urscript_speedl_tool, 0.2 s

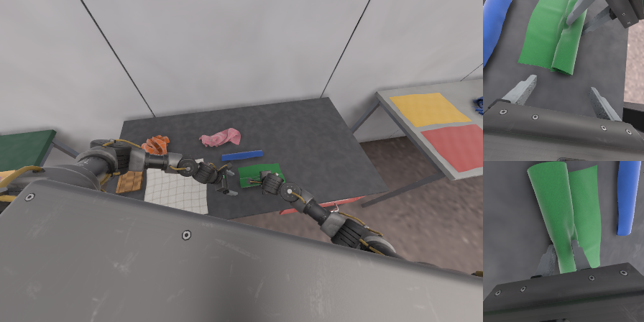R 112 798 334, -6 90 43, -13 -44 89, 31. L -42 779 315, 56 82 10, 18 0 -98, 100. Base. Head 12 60. Camera 1623, 0 87 50, 100 0 0

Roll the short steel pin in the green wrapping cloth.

speedl(in_tool([-0.002, 0.026, -0.006, 0.49, -0.03, -0.01]), a=5) # right
rq_move(194) # right
speedl(in_tool([0.000, 0.000, 0.000, 0.00, 0.00, 0.00]), a=5) # left
rq_move(24) # left
set_base([0.000, 0.000, 0.00])
set_head([0.00, 0.00])
